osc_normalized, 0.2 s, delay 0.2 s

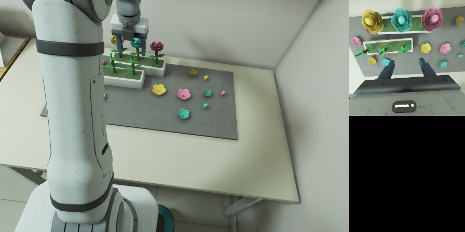R 611 32 203, 0 1 -100, 1 -100 -1, 68. Base. Camera 13 -130 738, 54 -2 -84, 9 -99 8

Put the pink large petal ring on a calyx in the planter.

[-0.026, -0.268, -0.109, 0.003, 0.001, 0.135, -0.24, 0.000, 0.000, 0.000]
